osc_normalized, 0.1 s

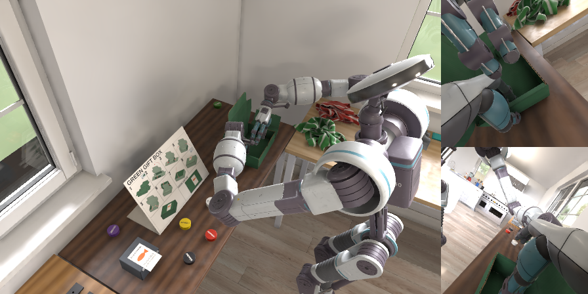R 585 -164 140, -11 45 -89, -18 87 46, 119, tips 22 -14 152, 30 130 154, 6 130 154. L 632 -80 21, -6 24 -97, -20 95 25, 4, tips 22 -44 152, 31 -68 151, 7 -70 151. Base. Camera -73 1025 1361, 44 -57 -69, -79 -62 1

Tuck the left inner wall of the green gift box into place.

[0.007, -0.015, 0.013, 0.000, 0.000, 0.000, -0.92, 0.000, 0.018, 0.006, 0.000, -0.021, -0.001, 0.000, -0.018, 0.002, -0.001, -0.002, 0.006, 0.000, 0.000, 0.000, 1.00, 0.000, 0.000, 0.000, 0.000, 0.000, 0.000, 0.000, 0.000, 0.000, 0.000, 0.000, 0.000]
